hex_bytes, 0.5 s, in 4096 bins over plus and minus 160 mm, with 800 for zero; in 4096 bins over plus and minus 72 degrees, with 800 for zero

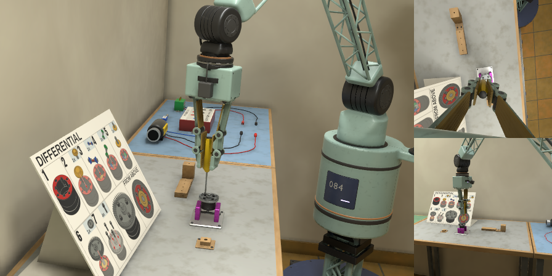R 33 421 1273, 0 100 0, 93 0 -37, 21. Base. Camera 584, 2 28 96, 100 -7 0

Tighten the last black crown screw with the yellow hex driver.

7FD7FF7C57FE802649FFE800800800
